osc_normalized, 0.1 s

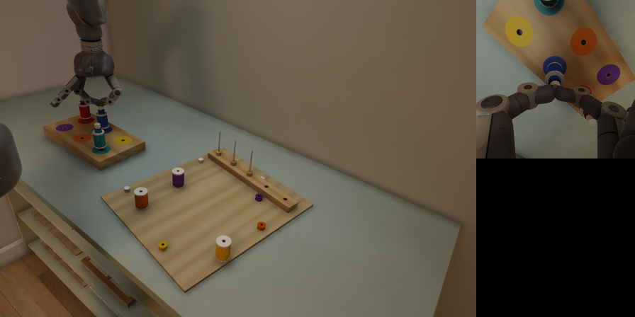R 635 334 129, 0 1 -100, -60 80 1, 0, tips 0 -12 158, 30 125 157, 0 8 160, -30 123 159. Base. Camera -55 -521 606, 76 37 -53, 49 -87 8

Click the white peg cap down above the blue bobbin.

[0.000, 0.002, -0.030, 0.000, 0.000, 0.000, 1.00, 0.000, -0.002, -0.009, 0.000, -0.006, 0.005, 0.000, -0.013, -0.010, 0.000, -0.010, 0.008, 0.000, 0.000, 0.000]
